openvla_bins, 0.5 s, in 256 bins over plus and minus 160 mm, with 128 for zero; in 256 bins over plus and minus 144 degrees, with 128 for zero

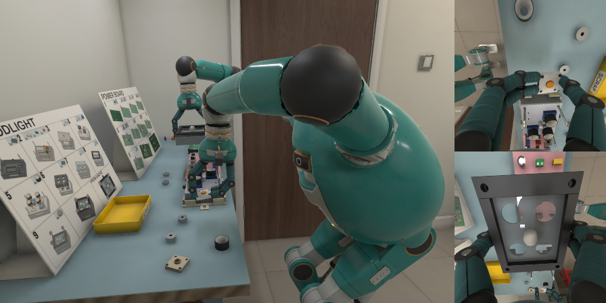R -130 -71 983, 6 96 28, 100 -8 6, 105, tips 0 -62 146, 12 60 147, -12 60 147. L -28 106 658, -4 95 30, -100 -3 -3, 31, tips 0 55 146, 12 7 134, -12 7 134. Base. Camera 365, -3 -96 -28

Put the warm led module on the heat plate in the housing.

128 128 128 128 128 128 182 128 128 128 128 128 128 128 128 128 115 98 179 134 174 145 33 128 128 128 128 128 128 128 128 128 128 128 128
